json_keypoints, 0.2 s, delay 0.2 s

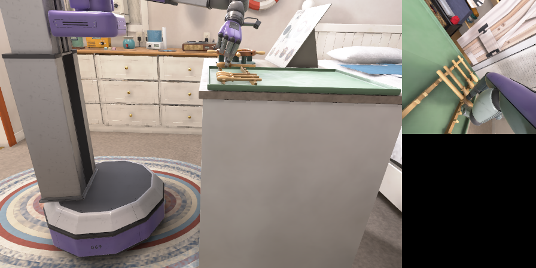R 541 -338 916, -27 4 -96, -15 -99 0, 0, tips 15 38 121, 16 63 122, 7 33 78, -8 29 70, -16 30 61. Base. Camera 340 -1189 1020, 13 91 -39, 99 -13 2
{"arm": {"points": [573.5, -342.6, 1031.4, 542.4, -327.8, 916.0, 539.4, -347.5, 916.0], "thumb": [15.4, 38.1, 121.5], "index": [16.0, 62.9, 122.3], "middle": [6.5, 32.5, 77.5], "ring": [-7.9, 28.7, 69.8], "little": [-16.3, 29.8, 60.6]}, "base": [0.0, 0.0, 0.000]}

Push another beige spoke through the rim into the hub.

{"arm": {"points": [617.6, -284.2, 1075.7, 582.2, -281.4, 960.6, 587.0, -301.4, 960.5], "thumb": [17.2, 51.7, 116.3], "index": [17.7, 49.7, 119.3], "middle": [6.6, 31.3, 72.4], "ring": [-7.8, 28.4, 64.7], "little": [-16.1, 30.9, 57.6]}}
